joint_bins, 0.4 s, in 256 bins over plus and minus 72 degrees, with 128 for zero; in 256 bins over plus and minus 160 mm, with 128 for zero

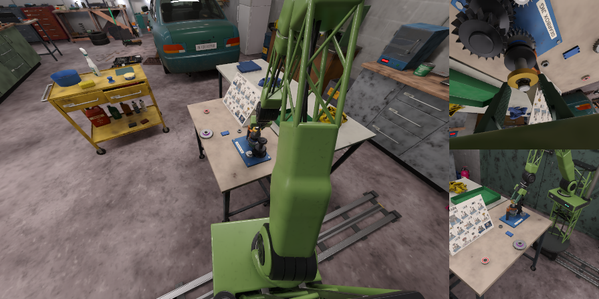R joints 8 30 139 0 -19 0, 693 -85 175, 49 -7 -87, 14 99 0, 53. Torso joints 676. Base. Camera 16 187 793, 65 -7 -76, -11 -99 0

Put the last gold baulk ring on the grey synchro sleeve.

128 134 129 128 121 128 100 128 128 128 128
